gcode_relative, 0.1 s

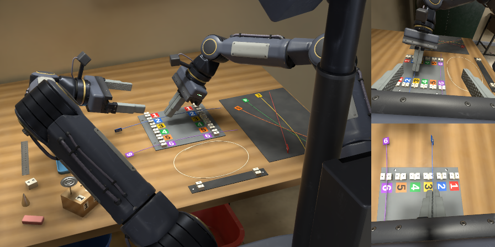R 626 28 40, 12 57 -81, 99 1 16, 0. L 571 142 140, 0 -95 -31, -100 0 1, 110. Base. Camera -548 407 807, 79 -29 -55, -35 -94 -1

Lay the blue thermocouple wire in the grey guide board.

T1 G91 G1 X4.6 Y-0.1 Z-2.3 A0.0 B-0.1 C0.3 S4.5
